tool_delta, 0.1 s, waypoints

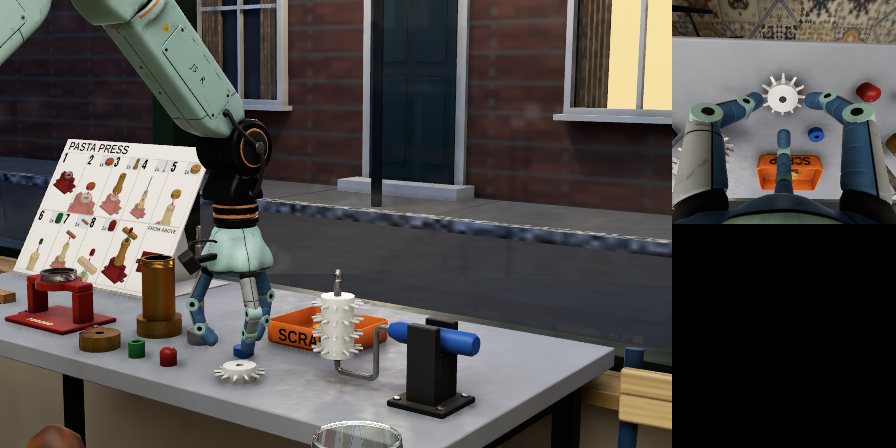R -128 343 1267, 1 100 1, -42 0 91, 54, tips 0 -35 146, 30 18 146, -31 18 147. Base. Camera 403, 0 15 99, 100 0 0

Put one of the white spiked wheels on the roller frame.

R500497525500500476501t500499500i500500500m500500500 B500500500
